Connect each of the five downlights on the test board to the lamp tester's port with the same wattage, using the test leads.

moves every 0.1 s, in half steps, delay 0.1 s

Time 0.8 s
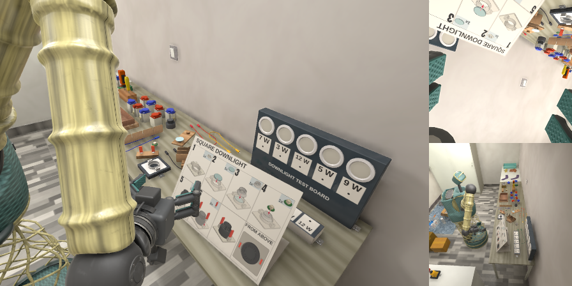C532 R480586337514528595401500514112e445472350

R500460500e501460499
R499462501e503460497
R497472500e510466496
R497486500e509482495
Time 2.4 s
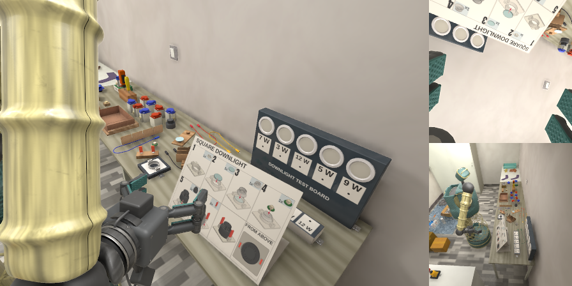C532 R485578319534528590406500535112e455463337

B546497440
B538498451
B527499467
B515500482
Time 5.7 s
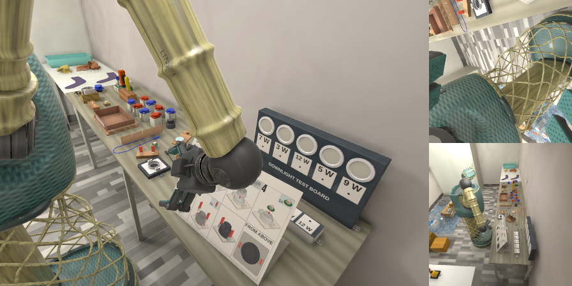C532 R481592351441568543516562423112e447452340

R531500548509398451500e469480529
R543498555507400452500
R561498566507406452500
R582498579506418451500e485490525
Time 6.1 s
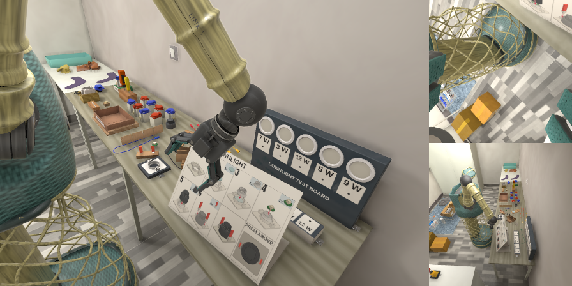C532 R491592363451587506582548467112e442449347

R599494594506428448500e491494522
R602486610506434448500e494496522
R598476622507438449500e492496521
R586466630512442451500e492496518
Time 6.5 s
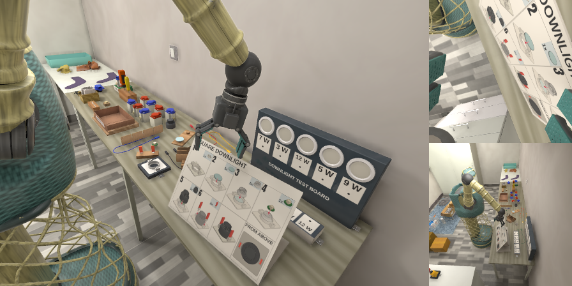C532 R513589387488599493598513518112e441448352

R572460633514446457500e492496515
R556458631514452459500e494496514
R544456623514456465500e494498511
R532456613512462469500e495498510
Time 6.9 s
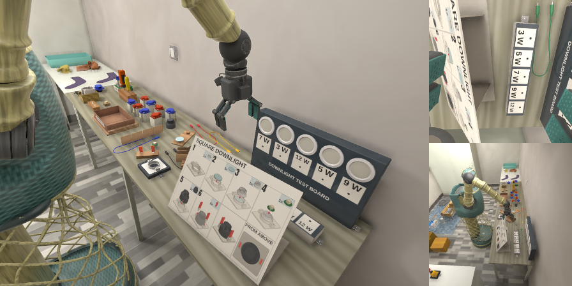C532 R526579416519598504582482554112e439447356

R521460598512468475500e497498506
R513466581511474479500e498498504
R508474561509480483500
R504482543507488490500
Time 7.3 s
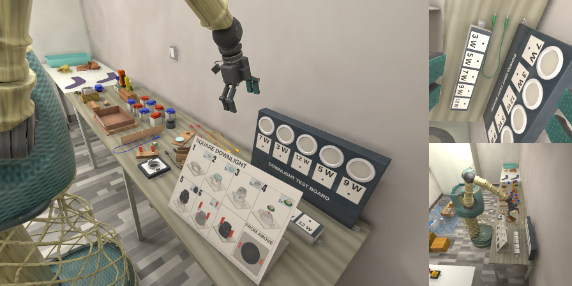C532 R529571434532593516564466569112e439447359

R502488523504494496500
R501496507503498497500
R500500500501500499500
hold
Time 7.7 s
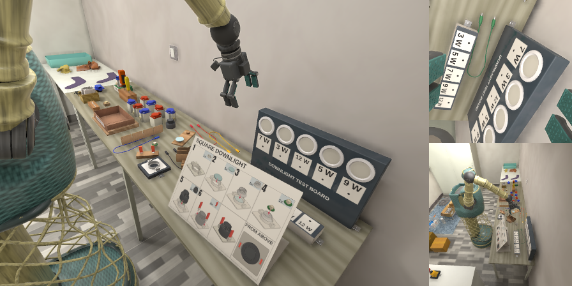C532 R529570437534592519561463570112e438447359

hold
R504516504500500503496
R510534507500500506485
R519562515497500508500
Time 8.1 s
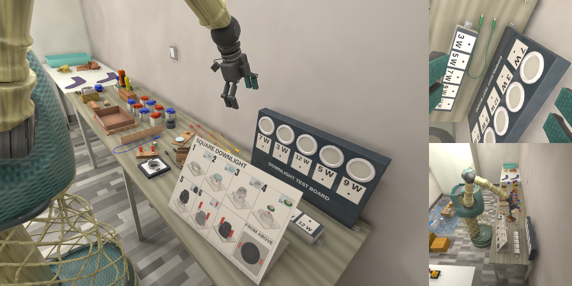C532 R530573438532593519562464570097e442449360

R526584522495500513485
R529602528495500515500
R532612531495498518482
R532618531495498518500
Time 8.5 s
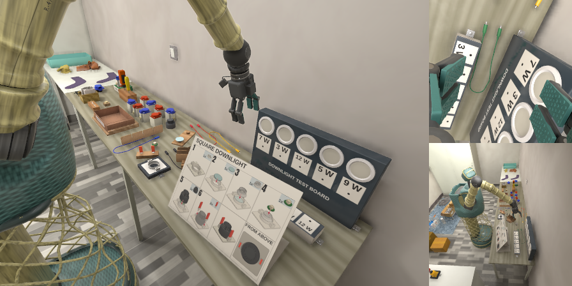C532 R537594444521597515565474571071e461461368

R533618529495500518484
R532614531495500515500
R530612529495498515490
R527610526498498513500
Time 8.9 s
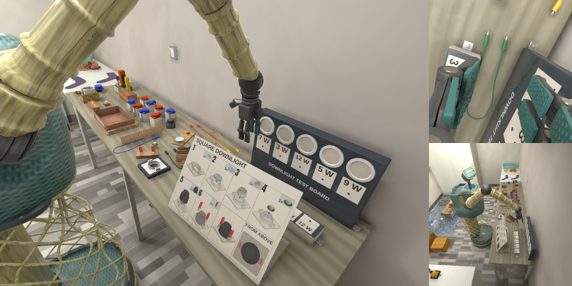C532 R544620450508599511567487573047e480481378

R525608523498500510500
R519600520
R514590517500500503500
R508564512
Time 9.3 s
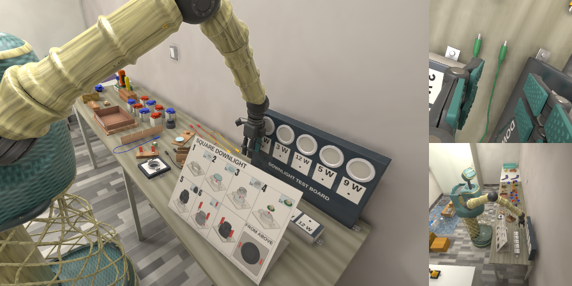C532 R549643454502600509568492573047e491499385

R504542504501500499497
R501518501
hold
R499498501500500500500
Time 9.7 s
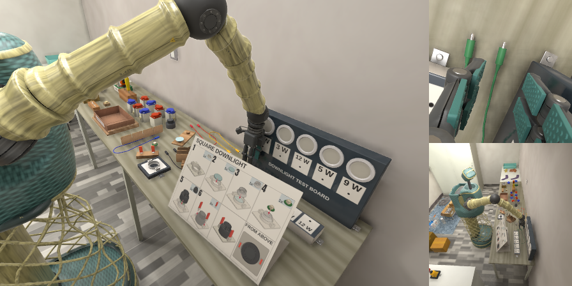C532 R549648455503600510568491573044e493504387

hold
hold
hold
hold
hold
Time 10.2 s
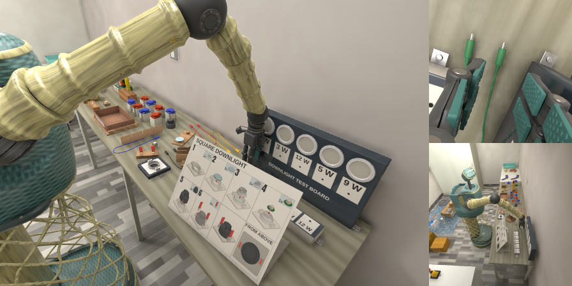C532 R549648455502600510568491573044e493504387

R501516501500498500489
R504536502500496500476
R504556502500496500500
R504562502500496500500
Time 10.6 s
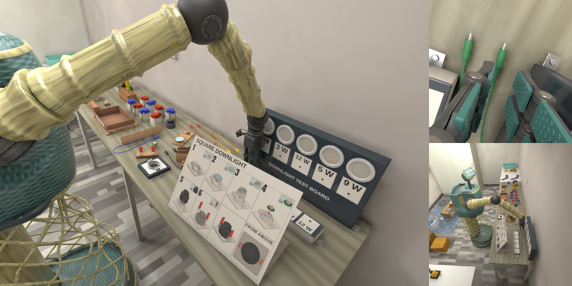C532 R550655455502600509566492574020e496509389

R501550501
R499530501
R499516501
R499508501
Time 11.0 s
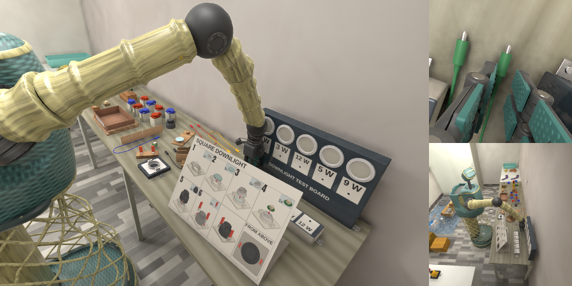C532 R550664455502600509566492575020e498515391

R500504500
hold
hold
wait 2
R499500501
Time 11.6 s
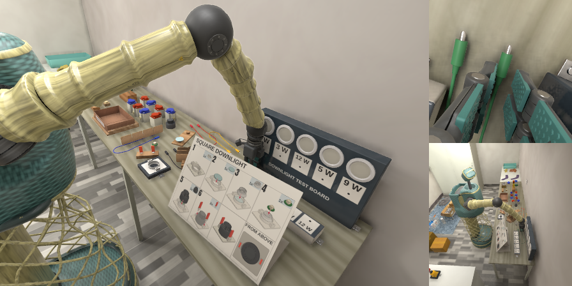C532 R550664455502600509566492575020e498515391

R499504501
R499508501
R500512500
R500512500
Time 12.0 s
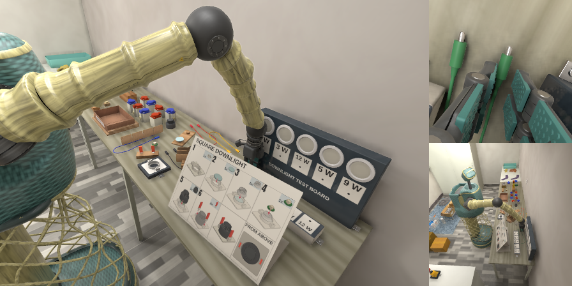C532 R550666455502600509566492575020e498517391

R499510499
R500500500
hold
hold
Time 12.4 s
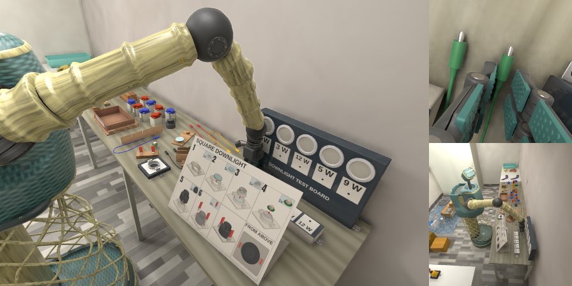C532 R551666455502600509566492575020e498517392

hold
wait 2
R497500497
R496498493501500499480
hold
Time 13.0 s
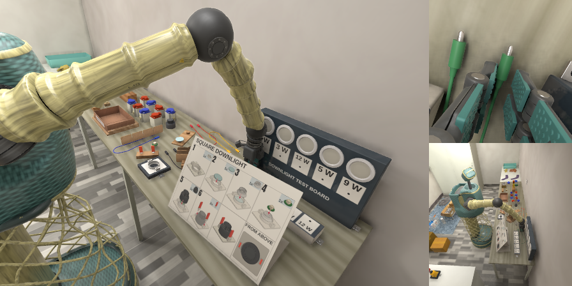C532 R550666455502600509566491575020e498516391

hold
R500500500
hold
hold
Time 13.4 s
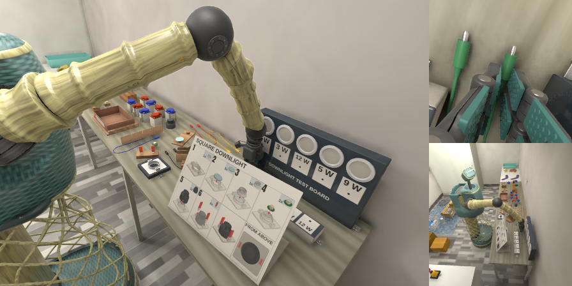C532 R550666454503599510566491575011e498516391

R500484500
R500464500500502500500
R497436500500510500500
R494410500501522499500
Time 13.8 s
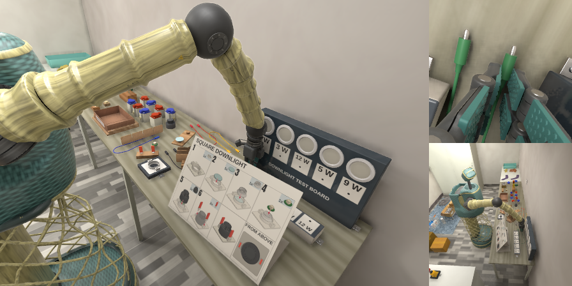C532 R550661454503599510567491574011e496510389

R492388500504544496500
R487376501509562495500
R487368501510572496500
R487366501513574496500
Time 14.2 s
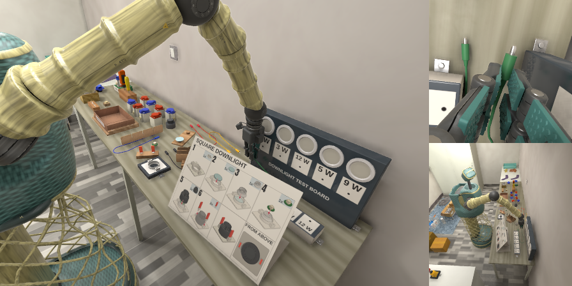C532 R548637454510599513588485544011e482488390

R489368502513574496500
R489368500516572496500
R490366501520572498500
R490366501521570499500
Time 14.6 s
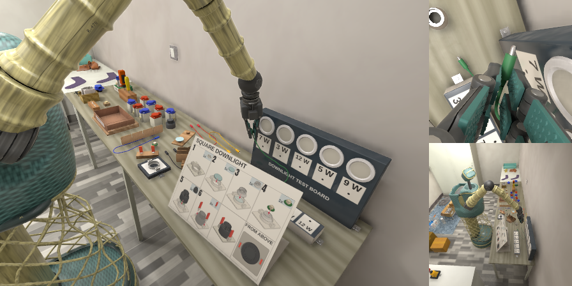C532 R546604455522596517596481482011e461467392

R492368500520568501500
R493370498521564502500
R494370497521560502500e405450510
R497368494523558504500e405456512
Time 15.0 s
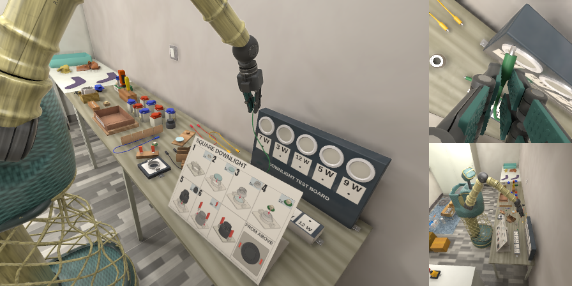C532 R544579454530593520579487441011e439454394

R497366494521554505500e415464508
R500366494520550506500
R510368490517546506500
R520370487515542508500
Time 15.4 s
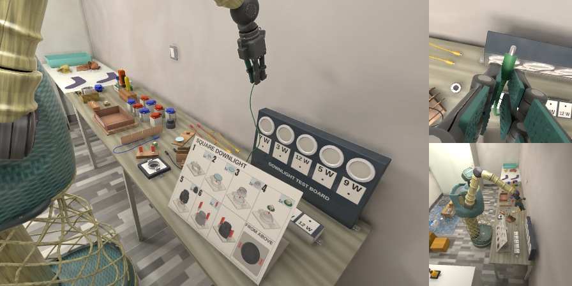C532 R544549452534592521550502413011e422447395

R527372483517542509500
R533382480518546511500
R536424477521554511500
R539476477521562511500
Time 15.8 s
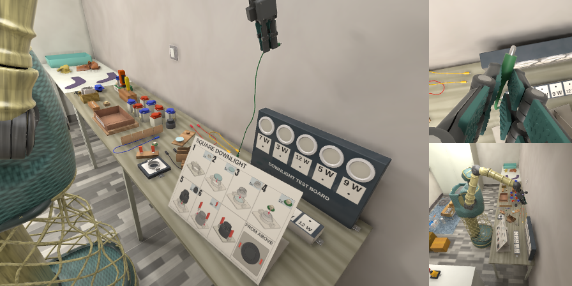C532 R550522448535591521516517403011e419446397

R541530473521562511500
R542568466520558509500e524524540
R543582455520554506500e530524532
R543584449520550506500e536524524
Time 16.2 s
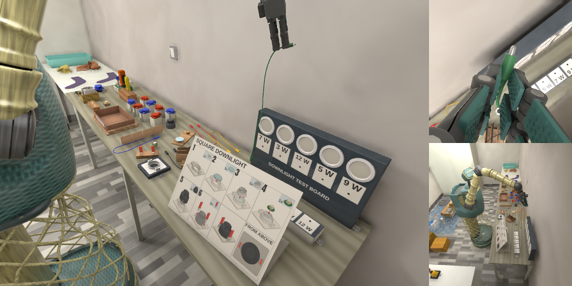C532 R559531441537591519471531410011e424451405

R540586446515542505500e543524514
R543588446510532502500e549522503
R541590445503518500500
R540590443497506500500
